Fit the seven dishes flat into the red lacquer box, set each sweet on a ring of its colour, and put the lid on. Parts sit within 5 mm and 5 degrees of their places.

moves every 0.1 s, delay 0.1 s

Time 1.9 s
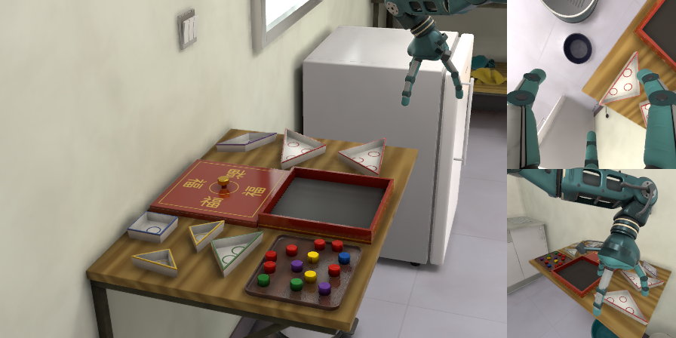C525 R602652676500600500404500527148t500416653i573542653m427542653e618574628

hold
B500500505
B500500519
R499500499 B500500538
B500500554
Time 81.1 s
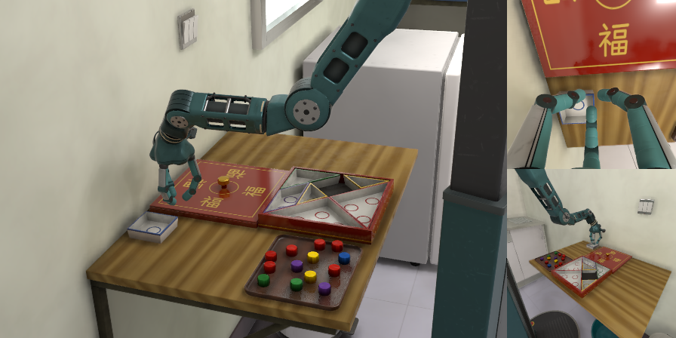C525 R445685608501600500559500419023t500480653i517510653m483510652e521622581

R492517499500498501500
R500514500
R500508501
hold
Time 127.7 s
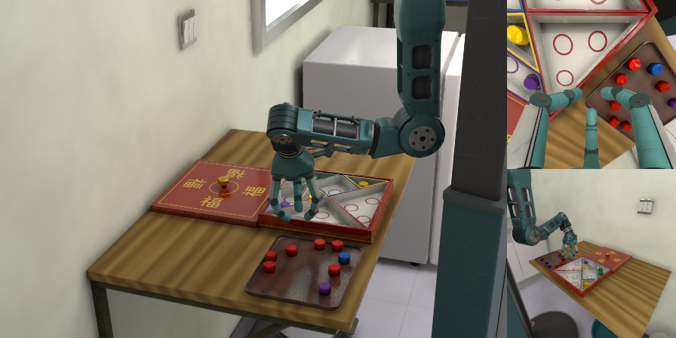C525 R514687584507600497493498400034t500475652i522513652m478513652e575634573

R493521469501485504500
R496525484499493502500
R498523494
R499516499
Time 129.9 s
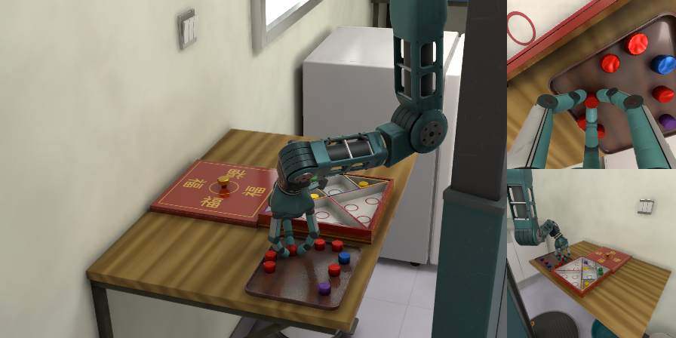C525 R511698570500600500518500402021t500482652i516509652m483510653e575634576

R501481501500501500500
R502474504500502500500
R505472510500505500500
R513481524500513500500
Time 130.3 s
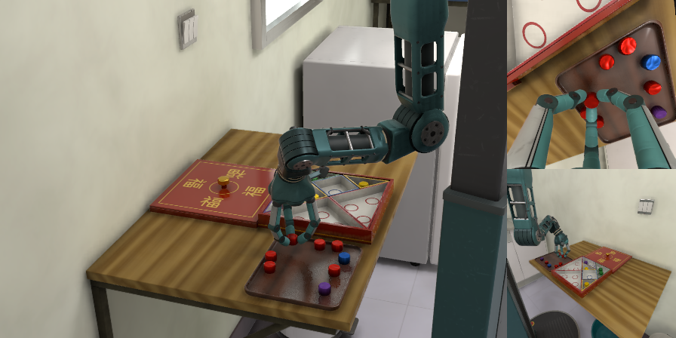C525 R511690571500600500517500401020t500482652i516509652m483510653e576634576

R521492539500521500500
R527499551501528500500
R530500556501531500500
R530500555501531500500
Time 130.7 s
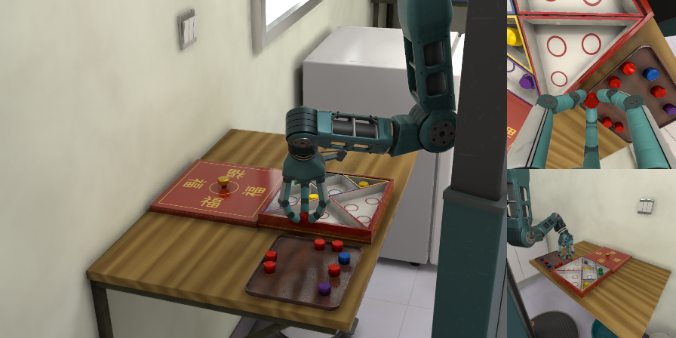C525 R520686588500600500485500401020t500482652i516509652m483510653e582633574

R527501550501527500500
R519506536501519500500
R511513521501512499500
R504518510
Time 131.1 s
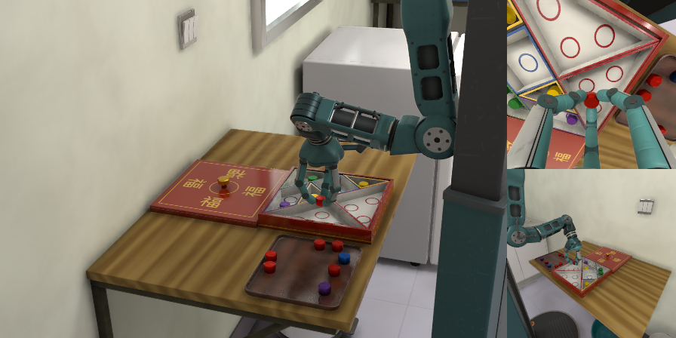C525 R530688605500600499453499412020t500482652i516509652m483510653e583632565

R501519504
R500514500
R500508499
R500503500
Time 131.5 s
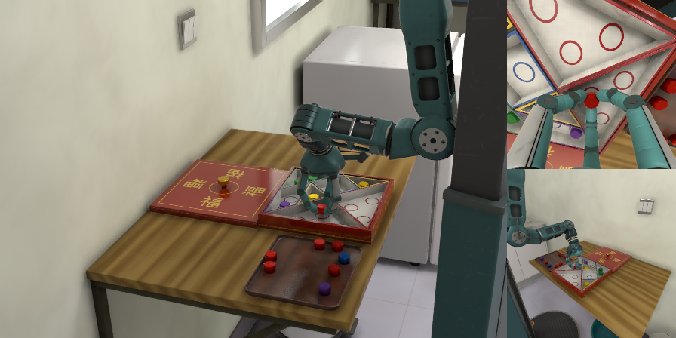C525 R530694607501600500451500413020t500482652i516509652m483510653e582633565

hold
hold
R500503500t500503499i496498498m504498498
R499505500t500501500i499500500m501500500
R499504500t500499500i501500500m499500500
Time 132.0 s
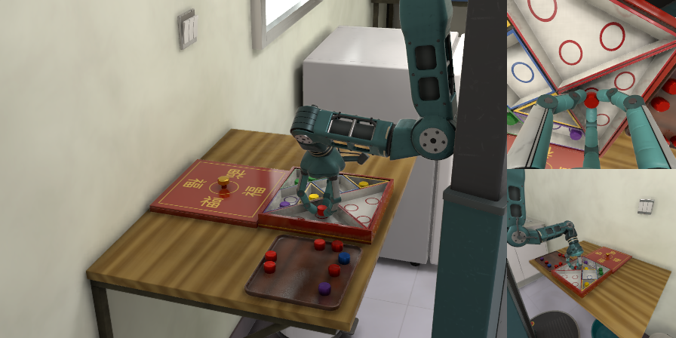C525 R530695607500600500451500413021t500482652i516509652m483510653e582633565

Rt500498500i501501500m499501500
Rt500498500i502501500m498501500
Rt500497500i502501500m498501500
Ri502501500m498501500
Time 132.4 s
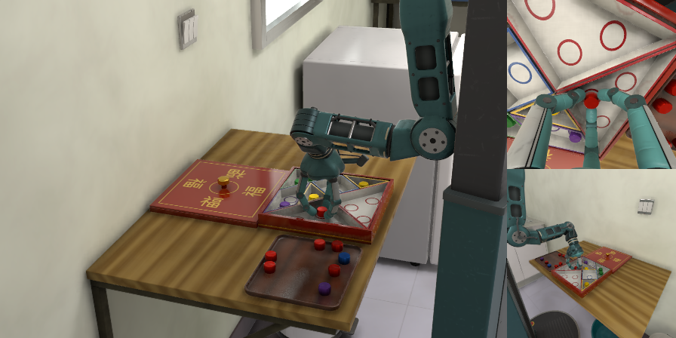C525 R530696607501600500451500413025t500480653i518510653m482511653e582633565

R500498500
R500490500t500496500i504502500m497502500
R499480499500500501500
R495474495500498502500
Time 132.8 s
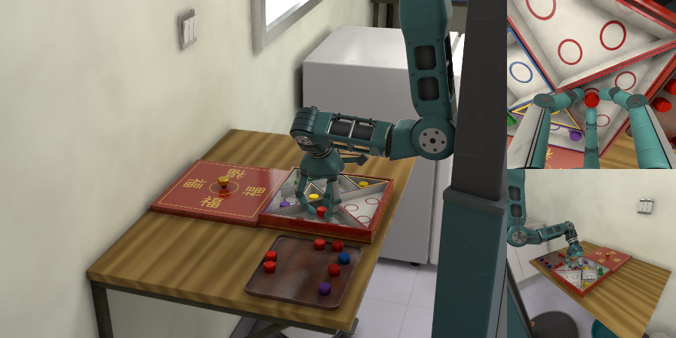C525 R530695607500600500451500413030t500477653i520511653m480512653e582633565

R488475488500494503500
R477484472499487506500
R467494456499480510500
R466500442497475513500
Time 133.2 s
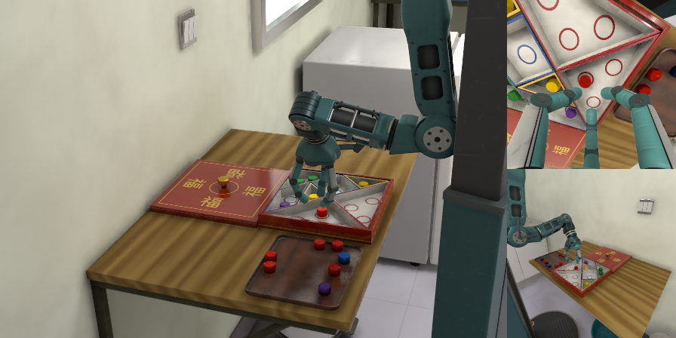C525 R525685601495600500459498409035t500474653i522513653m478513653e584632567

R471501433495473514500
R482501426494473514500
R492501423492473513500
R504501422491473512500
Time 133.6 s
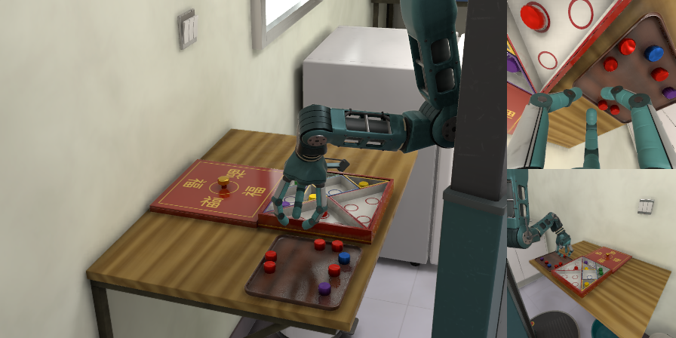C525 R513685575479597491495490401035t500474653i522513653m478513653e588631578

R514502424490474511500
R523506432490476509500
R527510444490479507500
R522516463492485504500
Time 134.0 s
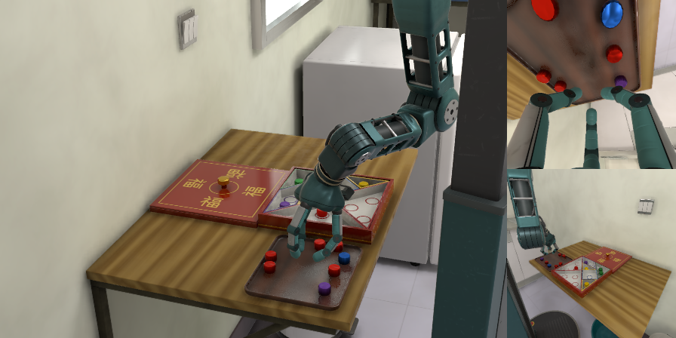C525 R518686544471591471533481407035t500474653i522513653m478513653e584630593

R513520481495492502500
R505514493
R502506498499499500500
hold
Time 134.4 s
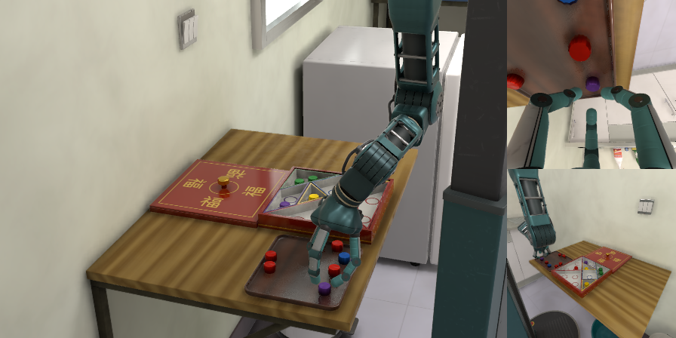C525 R524692533472588461546476414035t500474653i523513653m478513653e580629598

hold
R500506499t500498500i502501500m498501500
R499512498500499500500
R499510498
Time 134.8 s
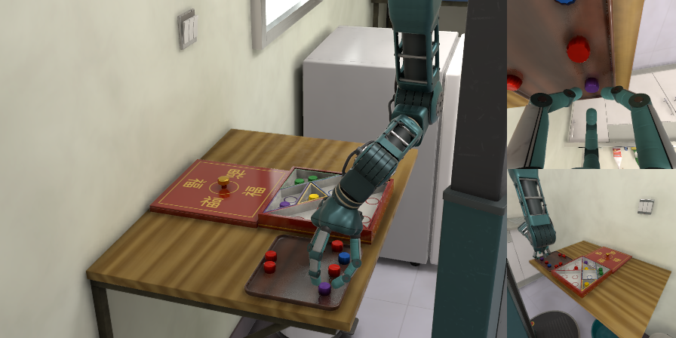C525 R524693533472588460546476415036t500474653i523513653m477513653e580629598

R499504499
hold
hold
Rt500504500i497498500m503498500
Rt500506500i495497500m505497500
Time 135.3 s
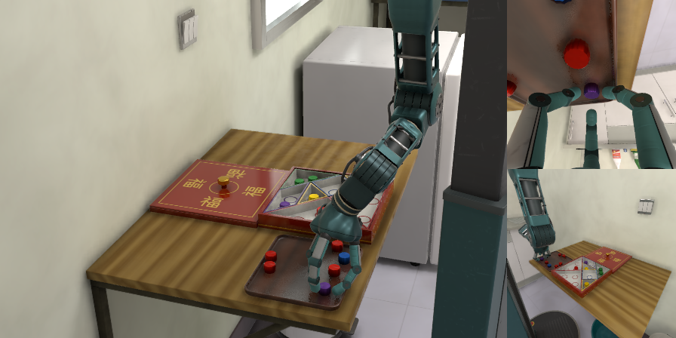C525 R524696533473588460547476415039t500472653i524514653m476514653e579629598

Rt500506500
Rt500503499i496498499m504498499
R500499500t500506498i492496497m508496497
R500491500t500507497i491495496m508495496
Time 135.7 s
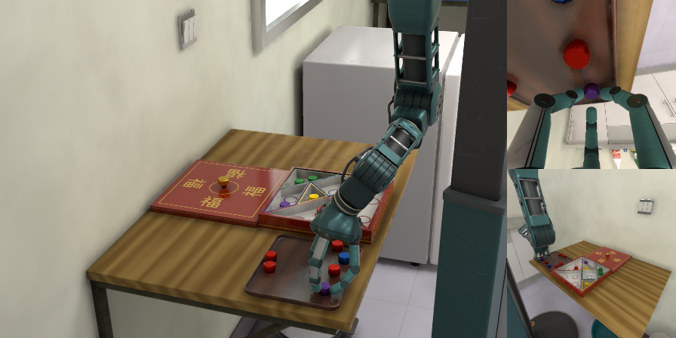C525 R524696533473588460547476415029t500478653i520512653m481511652e579629598

R500482500500501500500
R497474502500502500500t500505498i493496497m503498499
R491473507500505500500i495497498m499500501
R479482517500513500500t500503499m498501501
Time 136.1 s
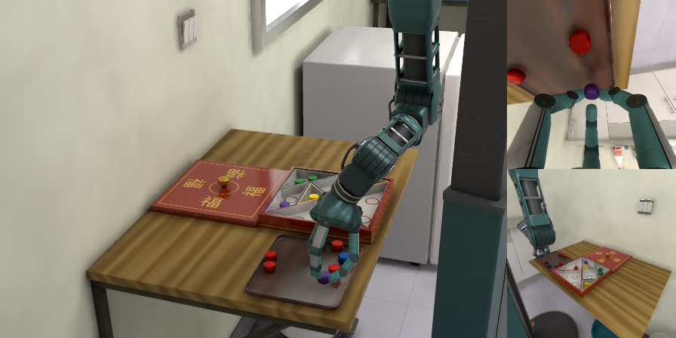C525 R523688533472588461545476414021t500479652i519511652m488507649e580629598

R469493528500521500500i496498498m498501501
R462499541500528500500t500502499i497498499m498501501
R461500551500531500500m498501501
R465500558501532501500i498498499m498501501
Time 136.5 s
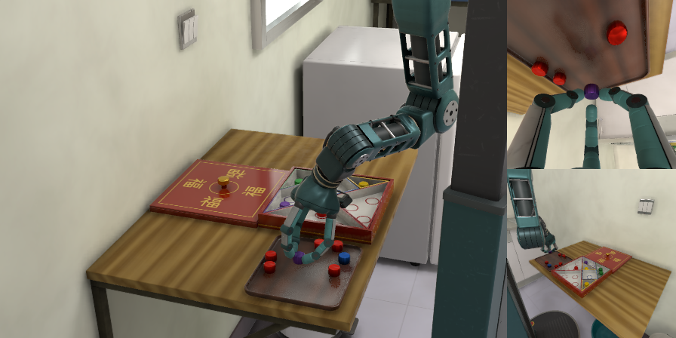C525 R510685547462588471516475405023t500478652i519511652m486508651e585630591

R471500564501532501500
R479500568501532500500i496498498
R486500571501532500500t500504499i495497498m501499499
R495500573501532500500m502499499
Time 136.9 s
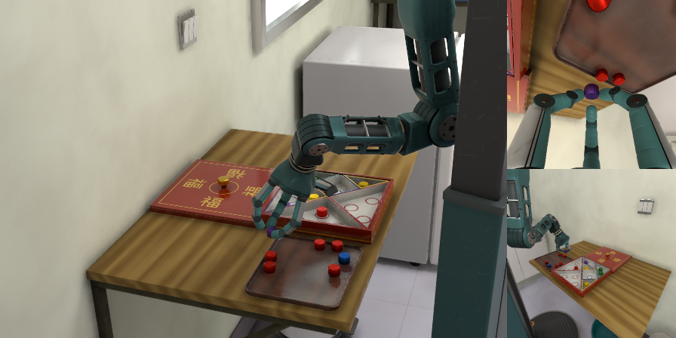C525 R498685574453588490473475407024t500478652i519511652m485509651e586632578

R503500573501532500500t500505499i494496498
R511500572501531500500i495497498
R518500571502530500500t500504499
R525500567502529500500t500503499i497498499m499501501
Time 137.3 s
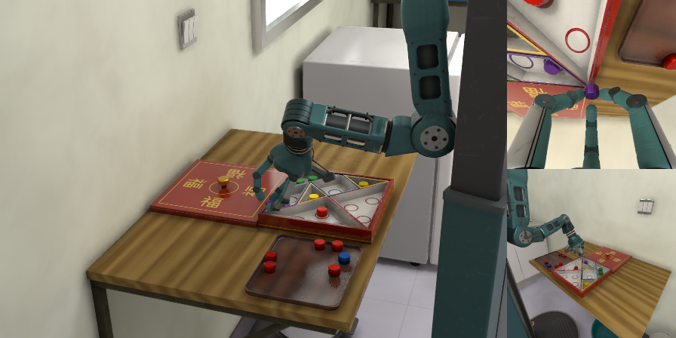C525 R500685604453588511436475427023t500479653i519511652m486508650e581633569

R529501559501526500500t500502499m498501501
R524505543501520500500i498499499m497502501
R517511527501513499500t500501499
R508516512i499499499
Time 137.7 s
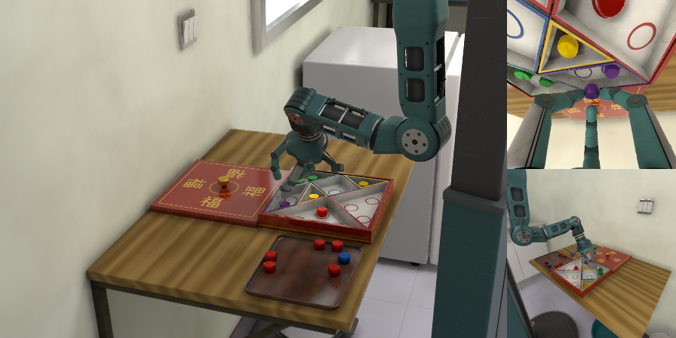C525 R510686626459587526417475451025t500479653i519511653m484509651e575634566

R503518504m499501501
R500514500t500503499i496497499m501499500
R500508499t500505498i493496497m504498498
Rt500506498m505497497
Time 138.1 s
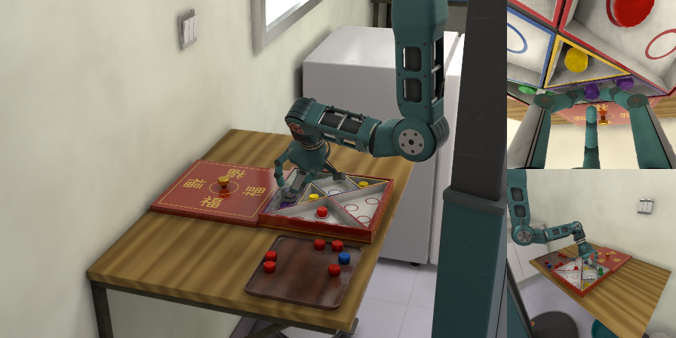C525 R512692628460588528415476453026t500478652i519511652m483510652e574634566

R500501500t500505498m503498498
Ri495497498m501500500
Rt500504499
Rt500503499i497498499
R500501500t500501500i499499500
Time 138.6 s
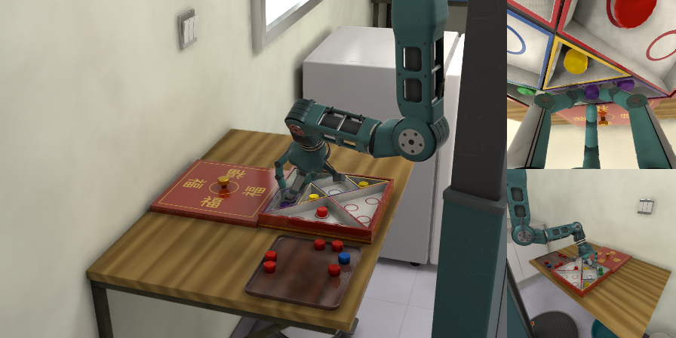C525 R512693628460588528415476453022t500479652i519511652m487508650e574634566

R499502501500501500500t500499500i501500500
Rm499501500
Rt500498499i501501499m498501499
Rt500498499i502501499m497502499
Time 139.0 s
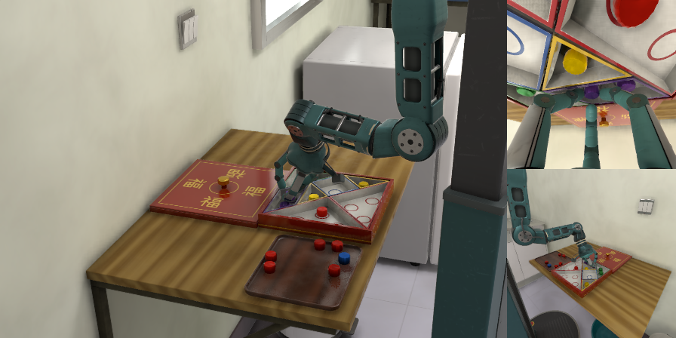C525 R511693628461588528415476454024t500477653i520512653m487508650e574634567

Rm498501500
Rt500499500m498501500
Ri500500501m496502502
Ri500500501m495503503
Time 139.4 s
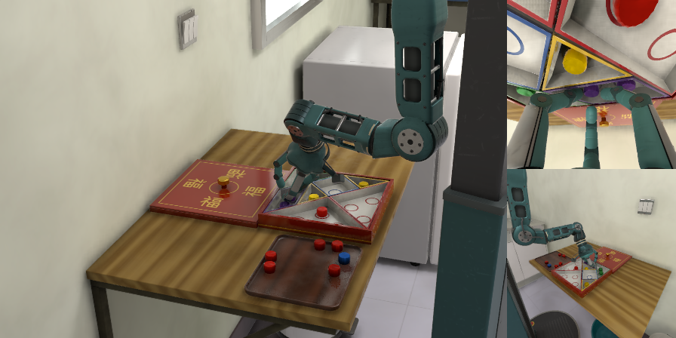C525 R511693628461588528415476454029t500475652i522513652m484509650e574634567

Rt500499501
R500499500m497502501
R500492500
R500485498500499500500
